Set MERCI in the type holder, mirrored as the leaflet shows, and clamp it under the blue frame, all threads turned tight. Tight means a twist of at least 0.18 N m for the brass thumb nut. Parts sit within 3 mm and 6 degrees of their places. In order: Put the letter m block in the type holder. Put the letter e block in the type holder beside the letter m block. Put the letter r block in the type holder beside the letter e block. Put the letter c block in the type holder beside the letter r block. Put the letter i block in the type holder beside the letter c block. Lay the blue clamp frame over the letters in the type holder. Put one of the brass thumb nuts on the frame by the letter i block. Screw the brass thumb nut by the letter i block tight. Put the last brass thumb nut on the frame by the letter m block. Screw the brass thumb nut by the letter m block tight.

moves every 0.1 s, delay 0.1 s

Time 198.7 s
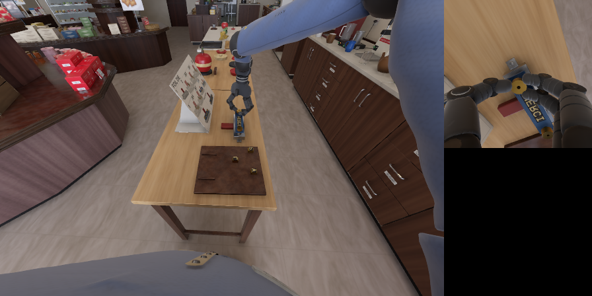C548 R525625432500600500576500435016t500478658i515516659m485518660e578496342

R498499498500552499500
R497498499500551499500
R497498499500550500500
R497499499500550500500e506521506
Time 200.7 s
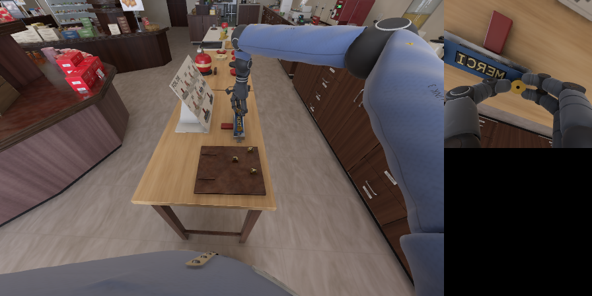C548 R525625432500600500478500597016t500477659i515515659m485517660e592527349

R497497501500546500500e494501502
R497498500501544499500e496501501
R497498500501528499500
R497497500500509500500
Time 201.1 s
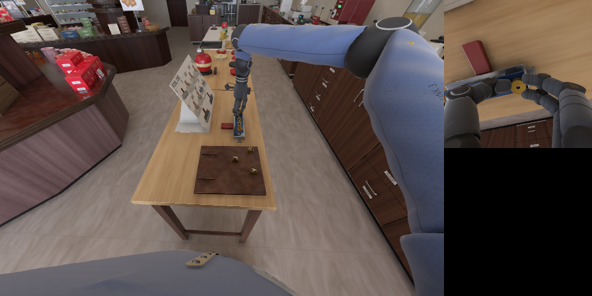C548 R525625432501600500542500591016t500478658i515516659m485517660e592526349

hold
hold
R497497500501498500500t500504498i500498499m500497499e495495501
R497498500501496500500t500501500i500499500m500499500e494490500
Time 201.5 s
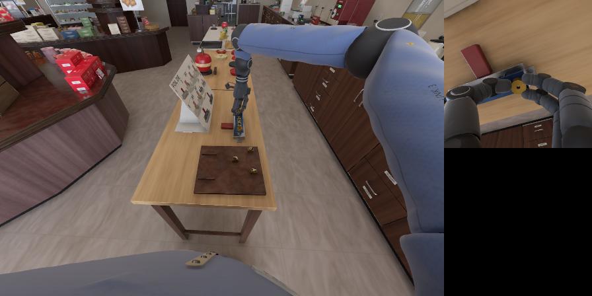C548 R525625432500600500546500589016t500478659i515516659m485517660e592527349

R497498500500493500500t500499500i500501500m500501500e492490500
R498498500500490500500t500497500i500503500m500503500
R498498500500483500500t500496499i500504499m500504499
R498498500500475500500t500495500i500507500m500506500
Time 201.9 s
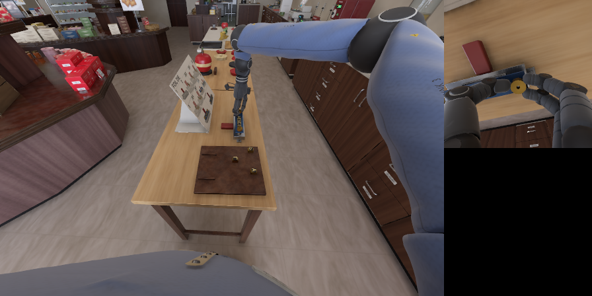C548 R525625432500600500534500594021t500475659i515518660m485520661e591522348

R498498500500464500500t500498500m500505500
R499499499500456500500t500501500m500503500
R499499499500452500500
R499499499500451500500e493487498
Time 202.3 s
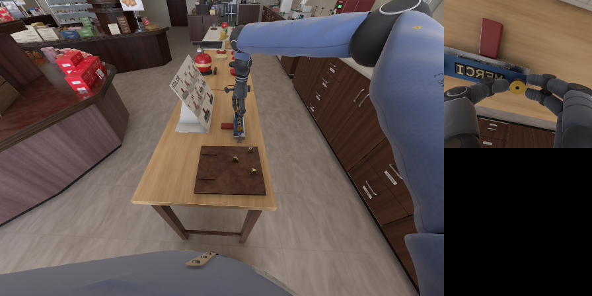C548 R525625432500600500477500597029t500473659i515524660m485525660e590519347

R499499499500451500500
R499499499500450500500
R499498500500450500500e491486497
R499498500500450501500t500501500
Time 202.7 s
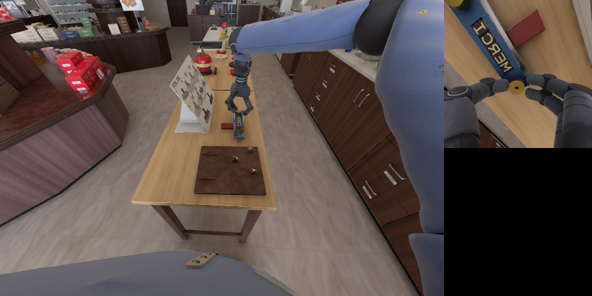C548 R525625432501600500421501562029t500473659i515524660m485525660e588513346

R499498499500450500500e488484497
R499499499500448500500
R499498499500448500500e485483497
R499499499500448500500
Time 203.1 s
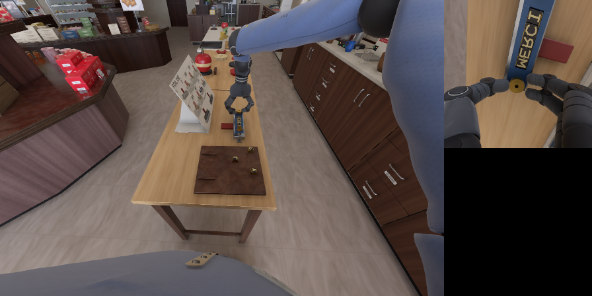C548 R525625432500600500403500478029t500473659i515524660m485525660e583504344

R499499499500447500500t500501499e484483496
R499499499500448501500
R499498499500448501500
R499498499500448500500e480484495
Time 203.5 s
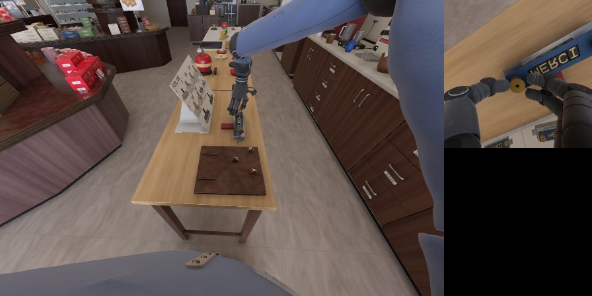C548 R525625432500600500449500414028t500474658i515524660m485525660e577495342

R500499499500448500500
R499499499500448500500
R500498500500448501500e478486494
R499498499500448501500
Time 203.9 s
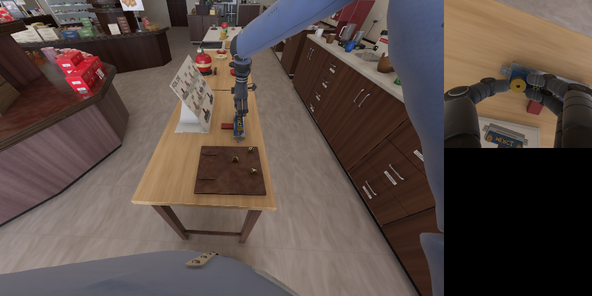C548 R525625432501600499527499404028t500474658i515524660m485525660e569487339

R499498499501449501500
R499499499501453501500e492498499
R500499500500455500500e500504502
R500499500500455500500e501505503
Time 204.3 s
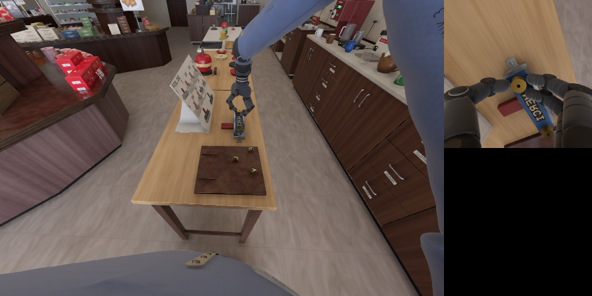C548 R525624432500600500586500450028t500474658i515524660m485525660e561481336

R499499499500454500500e500505503
R499499499500454500500e500505502
R499498499500454500500e500505503
R499498499500455500500e500504503
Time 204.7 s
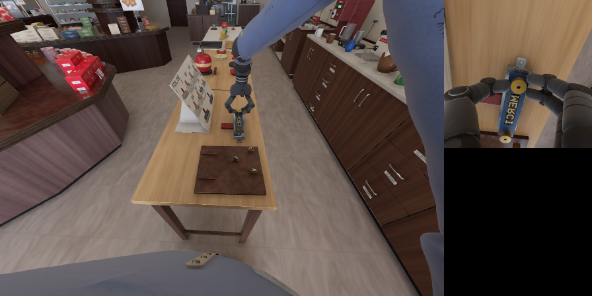C548 R525624432501600500598499518028t500474658i515524660m485525660e561482336

R499499499500455500500e499504503
R500499499499462500500e499505503
R500499499499480500500
hold
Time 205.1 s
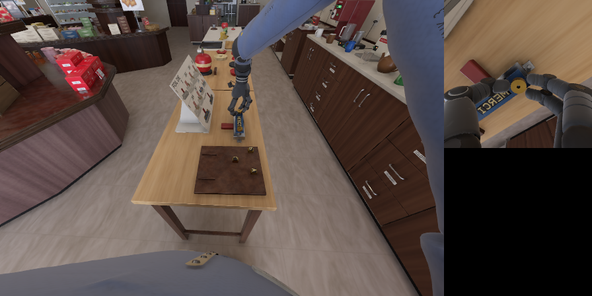C548 R525625432501600500571500571028t500474658i515524660m485525660e561482336

hold
R498498500t500502500i500498500m500497500
R498498500500502500500t500504500i500495500m500495500e506508504
R498498499500503500500m500495500
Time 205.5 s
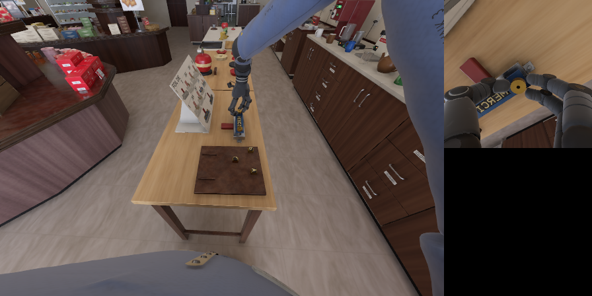C548 R525625432501600500570500572026t500475658i515523660m485523660e561482336

R499499499500505500500t500504500i500495500m500495500
R499498500501514500500t500498500i500495500m500495500
R499498500501525500500i500495500m500500499
R499499499500537500500i500495500m500501499
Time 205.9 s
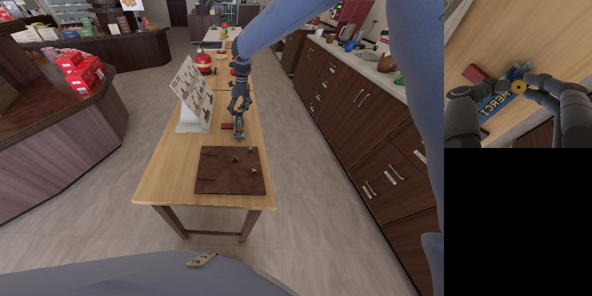C548 R525624433500600500581500559020t500476659i515518660m485519661e564483337

R499499499500546500500t500503499i500499499m500497499
R499499498500551499500t500506498i500498498m500494498
R498499498500552499500t500508497i500496497m500492497
R497499498500552500500
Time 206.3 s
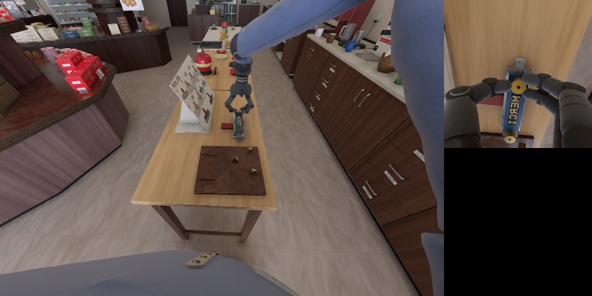C548 R525624433500600500600500502018t500477658i515516660m485519660e572489339

R497499498500552500500
R497499498500551499500
R497499498500551499500
R496498498500552499500
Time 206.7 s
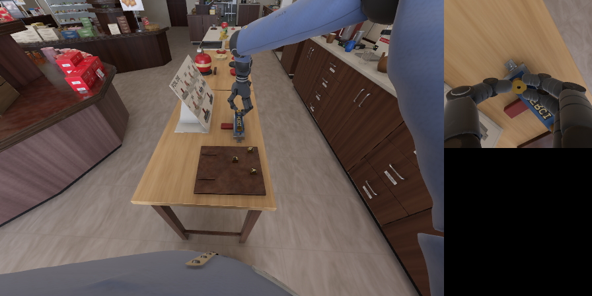C548 R525624433500600500564500423016t500479658i515516660m485519660e580498342

R496498498500552500500e506521507
R496499498500551500500
R495498498500551499500
R495498499500551499500
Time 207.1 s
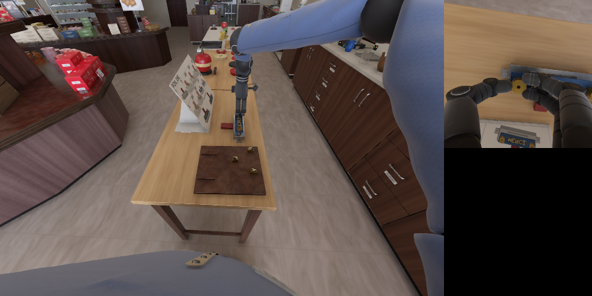C548 R526624432500600500500500400017t500478658i515516660m485518660e586506344

R495498499500549500500
R495498499500549500500e500518506
R495498500500549499500e497517506
R494498500500549499500e499518505
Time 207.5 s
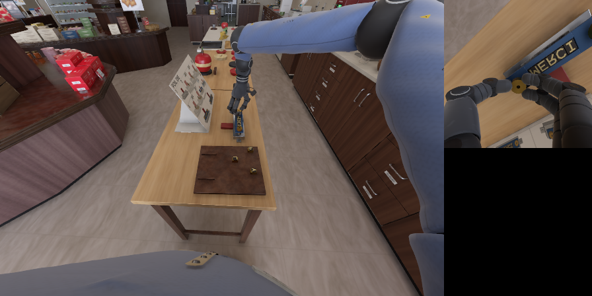C548 R526624432500600500424500435017t500478658i515516660m485518660e589514346

R495498501500549500500e498519506
R495498501500549500500e497517505
R495498501500548500500e496515505
R496498501500548500500e496515505
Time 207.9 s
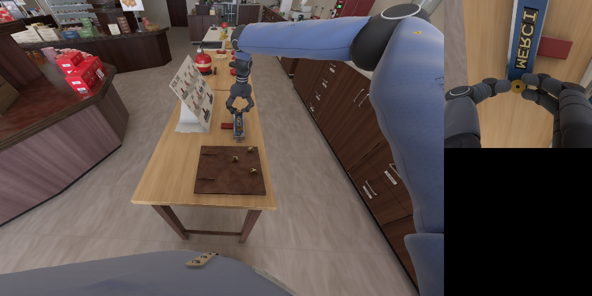C548 R525624432500600501400500496017t500477658i515515660m485517660e592521348

R496498501500547500500e495513505
R496498501500547500500e495510504
R496498501500547500500e494504503
R497497501500547500500e494501502
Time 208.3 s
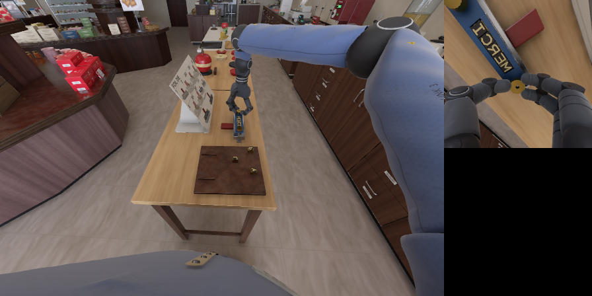C548 R525625432500600500429500571017t500477658i515514659m485517659e592526349

R497497501500546500500e494502502
R497497500500547500500e495502502
R497497500500547500500e495501502
R497498500500546500500e495501502
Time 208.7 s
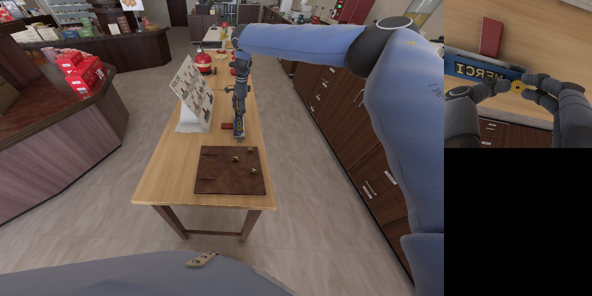C548 R525625432500600500484500599017t500477658i515514659m485517660e592526349

R497497500500531500500
Rt500508496i500498499m500496498
hold
hold
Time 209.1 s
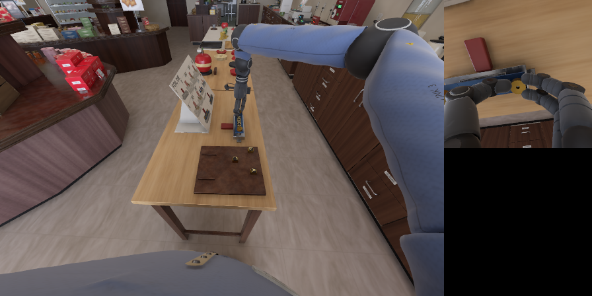C548 R525625432500600500530500595017t500477658i515515659m485517660e592527349

R499499499500500500500
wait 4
R499499499
hold
hold
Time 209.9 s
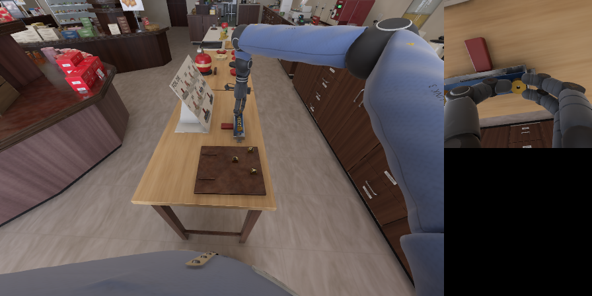C548 R525625432500600500530500595016t500478658i515515660m485518660e593527349

R498498500500498500500t500505498
R497497501500496499500t500502499i500499499m500498499e492493500
R497497500500494499500t500499500i500501500m500501500e490488500
R497498500500491500500t500498499i500502500m500502500
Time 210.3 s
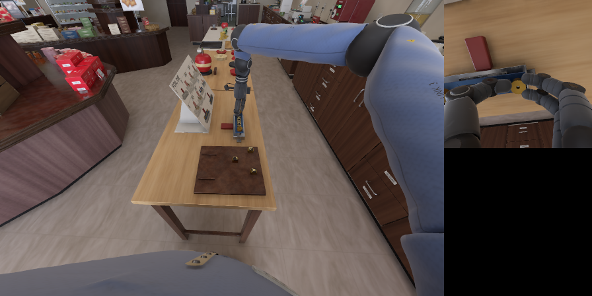C548 R525625432501600500526500597018t500477658i515515660m485518660e592525348

R498498500500484500500t500497499i500504500m500503500
R499498500500476500500t500497500i500505500m500504500
R499498499500465500500t500497501i500507500m500505500
R499499499500456500500m500503500
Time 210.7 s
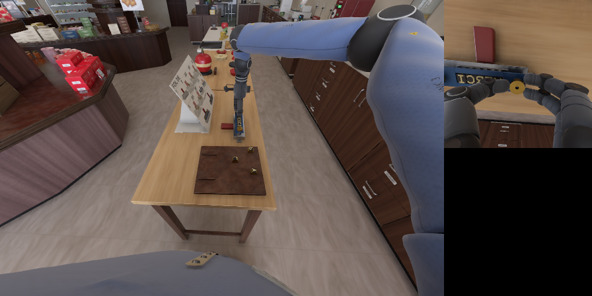C548 R525625432500600500503500600024t500474658i515519660m485521660e590522348

R499499499500452500500
R499499499500450500500t500501500e493487498
R500499499500451500500t500502500
R499499499500450500500
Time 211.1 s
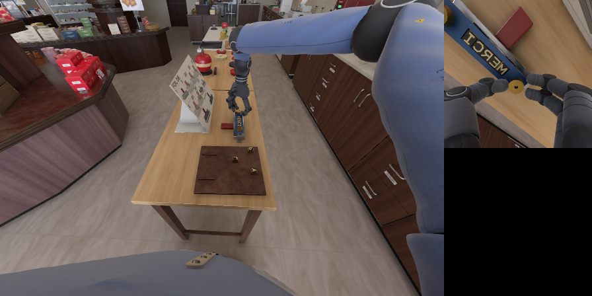C548 R525625432501600500429500570030t500472659i515524660m485524660e589516347

R499498499500450500500t500502500e490485498
R499498500500450500500
R498498500500450500500t500502499e488484497
R498499499499448500500t500502499
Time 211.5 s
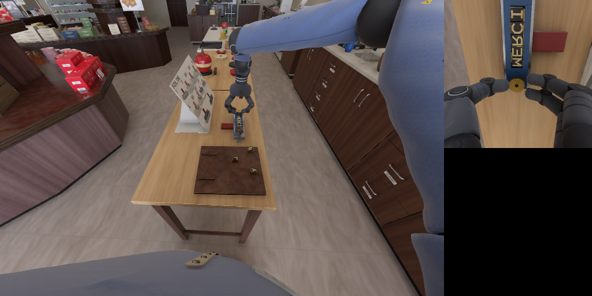C548 R525625432501600500400501501029t500473659i515524660m485524660e586509345

R499499499500447500500e486483496
R499499499500447501500t500502499
R499498499500447500500
R499498499500448500500t500502500e483483496
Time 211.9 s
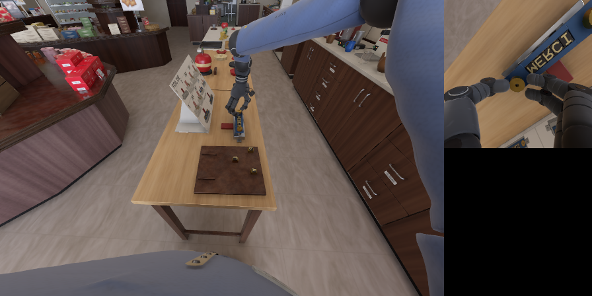C548 R525624432500600500430500428028t500474658i515524660m485524660e581500343

R499499499500448500500
R499498499500447500500
R500499499500448501500e481485495
R500499499500448501500
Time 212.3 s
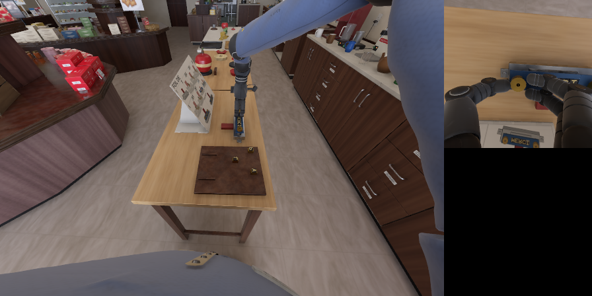C548 R525625432501600500505500400026t500476659i515524660m485524660e573492341

R499498499500448500500t500499500
R499498499500448500500
R500499499500450501500t500498500
R499499499500452501500t500499500e489496498
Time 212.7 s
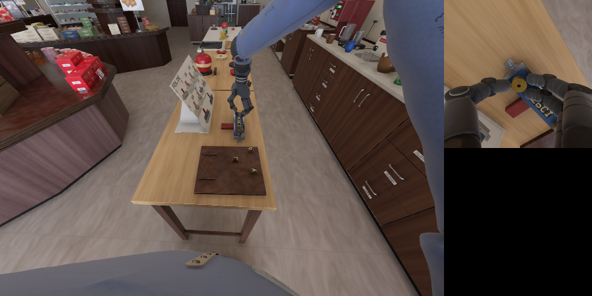C548 R525625433501600500569499427027t500475659i515524660m485524660e564484337

R499498500500454501500e497501500
R500499499500455501500e501504502
R500499499500454500500e501504502
R499498499500454500500e500505503
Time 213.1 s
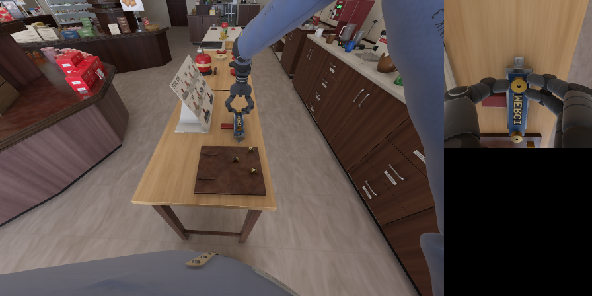C548 R525625432500600500600500491028t500474659i515524660m485524660e561482336

R498499499500455500500e500505503
R499499500500455500500e500505503
R500499500500454501500e499504502
R500499499500462501500e499504502
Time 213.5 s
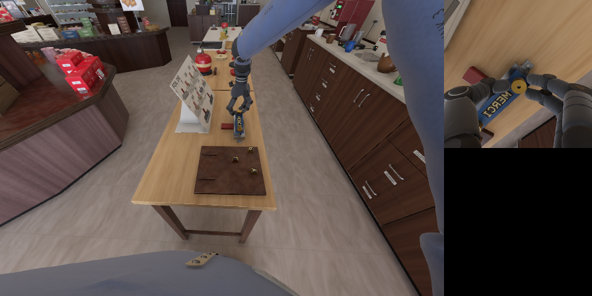C548 R525625433500600500576500565028t500474659i515524660m485524660e561482336

R499499499500480500500
R498498499
hold
hold
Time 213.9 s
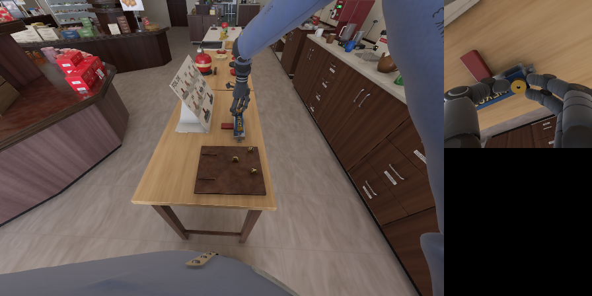C548 R525624432500600500556500583028t500474659i515524660m485524660e560481336

Rt500505500i500495500m500495500e505508505
R500499499500501500500
R501500499500503500500t500505500m500495500e508509505
R500499499500505500500t500498500i500495500m500495500e509510505
